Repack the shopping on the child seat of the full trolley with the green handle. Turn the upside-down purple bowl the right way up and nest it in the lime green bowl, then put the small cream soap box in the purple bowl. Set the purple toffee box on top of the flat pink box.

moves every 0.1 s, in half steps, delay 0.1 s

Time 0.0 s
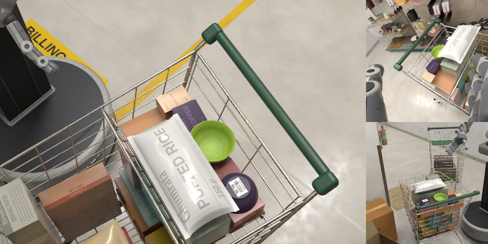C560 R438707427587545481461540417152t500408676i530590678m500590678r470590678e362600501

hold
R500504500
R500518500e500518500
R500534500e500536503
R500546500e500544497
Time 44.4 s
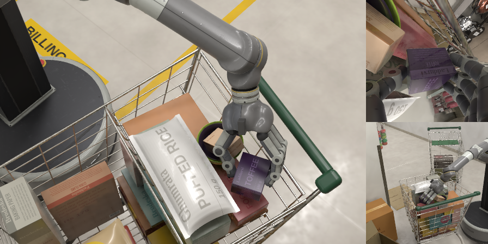C560 R539768374512579441595473483069t500453676i530545678m500545678r470544678e446707466

R489530491497500502500
R490534490497502502500
R491530491
R489528491
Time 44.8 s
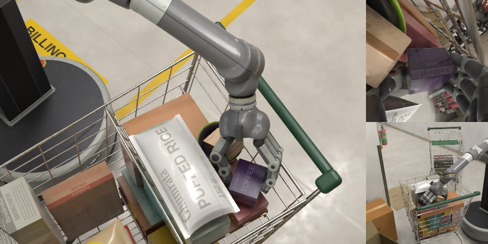C560 R537775372511579439595474483069t500453676i530545678m500545678r470544678e446708466

R490522493
R493518493
R492516496
R496508498
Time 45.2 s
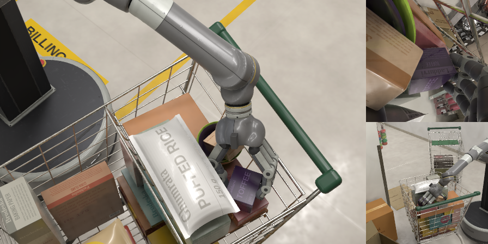C560 R535780370511579439595474483069t500453676i530545678m500545678r470544678e446709465

hold
hold
hold
R499500498t500505500i500497500m500497500r500498500
Rt500499500i500499500m500499500r500499500
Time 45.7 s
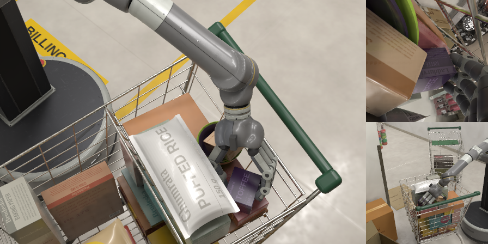C560 R535780370511579439595474483069t500453676i530545678m500545678r470544678e446709465

Rt500499500i500502500m500502500r500502500
Rt500498500i500503500m500503500r500503500
Rt500497500i500505500m500505500r500505500
Rt500496500i500505500m500505500r500506500
Rt500496500i500503500m500503500
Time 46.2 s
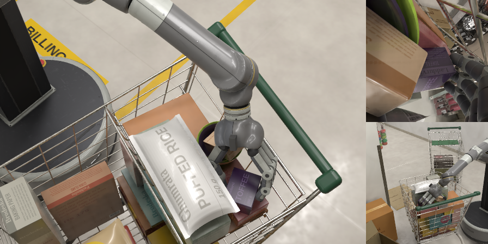C560 R535780370511578439595474483075t500450676i530548678m500548678r470547678e446709465

hold
R501492504t500499500r500501500
R505476511
R510458517
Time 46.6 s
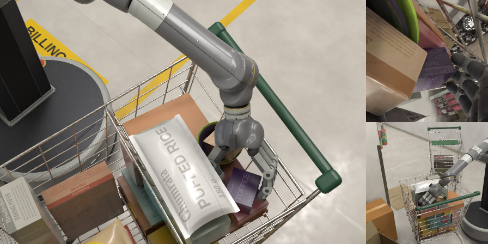C560 R535780370511578439595474483081t500447676i530551678m500551678r470551678e446708466

R509446523
R506438525
R499434523
R495432521
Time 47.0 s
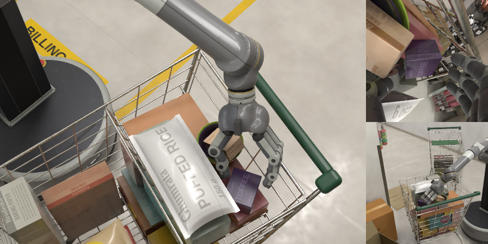C560 R537767375511578439595473483081t500447676i530551678m500551678r470551678e447696471

R492430520
R486430525503502498500t500492500i500509500m500509500r500509500
R477432533507506490500t500490500i500510500m500510500r500510500
R463434541511510485500t500491500
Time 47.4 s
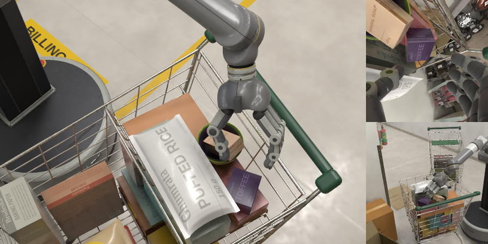C560 R535753380512579439595472483083t500446676i530552678m500552678r470552678e445685475

R453434551515512480500
R447436557515512477500r500501500e442386546
R444438559517514476500e435396543
R456456546515512482500
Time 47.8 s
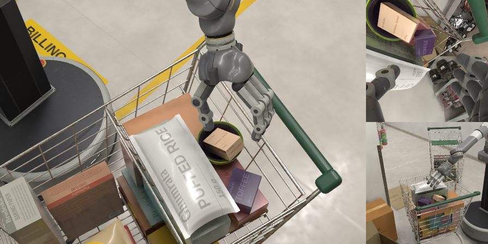C560 R526739390520582446587460472099t500438676i530560678m500560678r470560678e434659485

R479480519
R497500500503502500500
hold
hold
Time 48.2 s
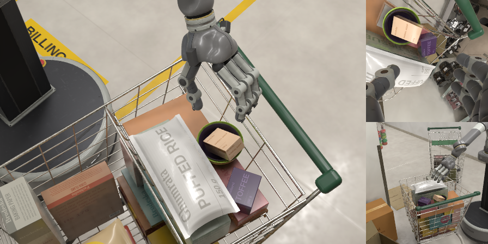C560 R520733397524583450582455465100t500437676i530560678m500560678r470560678e427649488

hold
hold
hold
hold
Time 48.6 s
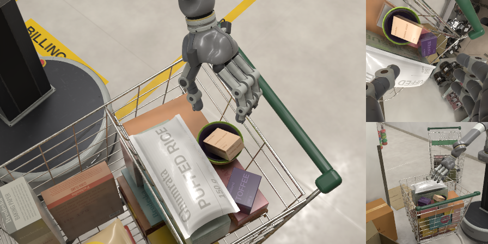C560 R520733396524583450582455465100t500437676i530560678m500560678r470560678e427650488

hold
hold
hold
hold
